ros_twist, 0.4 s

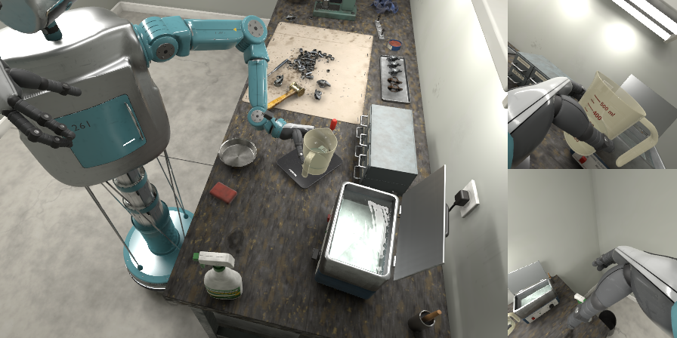R 372 -23 627, 26 71 -66, 94 -33 2, 96, tips 15 -12 123, 21 106 124, 4 106 125. L 456 522 254, 98 -11 -18, -11 -99 0, 81, tips 14 4 125, 21 -92 126, 4 -91 125. Camera 882 31 1006, -51 32 -80, 53 85 0

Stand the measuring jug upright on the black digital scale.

right_twist: {linear: {x: 0.000, y: 0.000, z: 0.000}, angular: {x: 0.00, y: 0.00, z: 0.00}}
right_gripper: {position: 0.096}
right_thumb: {thumb_x: 0.000, thumb_y: 0.000, thumb_z: 0.000}
right_index: {index_x: 0.000, index_y: 0.000, index_z: 0.000}
right_middle: {middle_x: 0.000, middle_y: 0.000, middle_z: 0.000}
left_twist: {linear: {x: -0.156, y: 0.094, z: -0.135}, angular: {x: 0.00, y: -0.01, z: -0.07}}
left_gripper: {position: 0.066}
left_thumb: {thumb_x: 0.000, thumb_y: 0.000, thumb_z: 0.000}
left_index: {index_x: 0.000, index_y: 0.000, index_z: 0.000}
left_middle: {middle_x: 0.000, middle_y: 0.000, middle_z: 0.000}
